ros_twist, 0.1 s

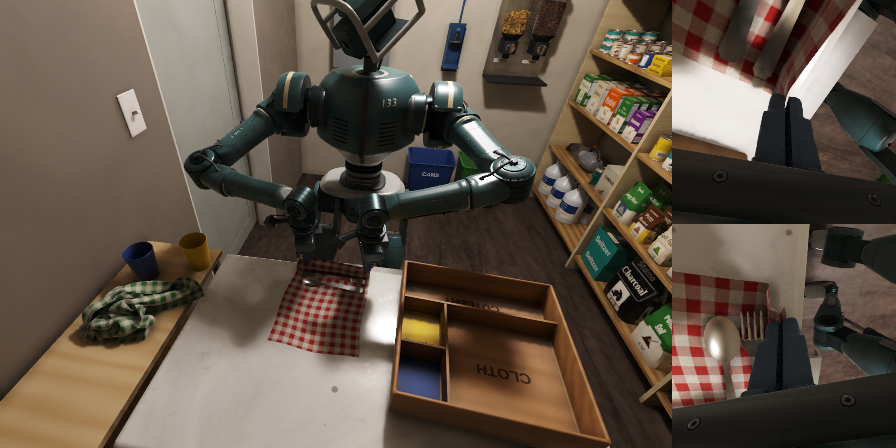R 360 -118 899, -18 -1 -98, -95 -25 17, 2. L 365 49 900, -18 0 -98, -95 -25 17, 2. Base. Camera 1021 48 1535, -79 -10 -61, -15 99 2

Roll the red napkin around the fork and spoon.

right_twist: {linear: {x: 0.126, y: -0.004, z: 0.002}, angular: {x: -0.01, y: 0.51, z: -0.01}}
right_gripper: {position: 0.000}
left_twist: {linear: {x: 0.126, y: 0.003, z: -0.008}, angular: {x: 0.02, y: 0.50, z: 0.00}}
left_gripper: {position: 0.000}
cmd_vel: {linear: {x: 0.000, y: 0.000}, angular: {z: 0.00}}
